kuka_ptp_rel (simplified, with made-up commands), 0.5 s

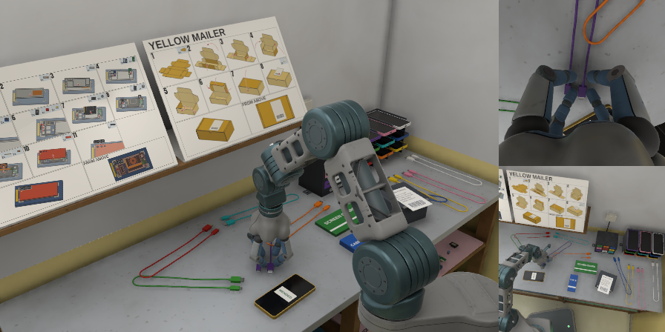R joints -39 63 34 107 4 33 161, 557 -87 26, 7 -10 -99, -99 13 -9, 32, tips 0 -25 158, 25 0 157, 0 26 158, -26 0 157. Torso joints 578. Base. Camera 37 814 854, 48 -74 -47, -85 -53 -1

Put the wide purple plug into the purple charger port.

PTP_REL {A1 0.02, A2 -0.04, A3 0.40, A4 0.01, A5 -0.03, A6 -0.41, A7 0.06}
